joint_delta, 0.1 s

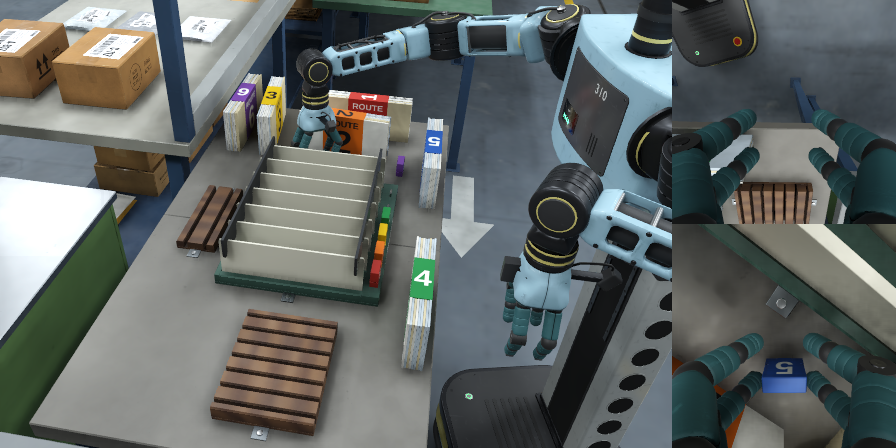R joints 65 50 -71 66 81 -83 -8, 543 -363 16, -4 9 -100, 93 36 0, 31, tips 19 -24 132, 19 23 131, -19 26 132, -19 -26 132. L joints 75 100 -66 138 -82 94 114, 309 343 182, 0 0 -100, 25 97 0, 43, tips 19 30 131, 19 -30 131, -19 -29 131, -19 30 132. Torso joints 735. Base. Camera 625 881 811, -8 -78 -62, -100 8 2

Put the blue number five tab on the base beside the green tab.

R533520516535507450517502t500499500i500501500m500497500r500502500 L500501500500500500500501t500500500i500499500m500500500r500500500 B500500500
